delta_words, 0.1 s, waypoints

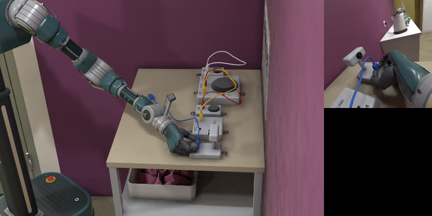R 61 1158 1532, 85 49 -20, -13 -16 -98, 5, tips 25 33 106, 18 60 108, 6 46 62, -10 43 55, -22 42 50. Base. Camera 1981, -3 54 84, 100 6 0

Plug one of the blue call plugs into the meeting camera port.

R left 1 down 15 away 3 tipaway 2 close 5t496522487i505479486m501500500r499501500l501499500 B500500499
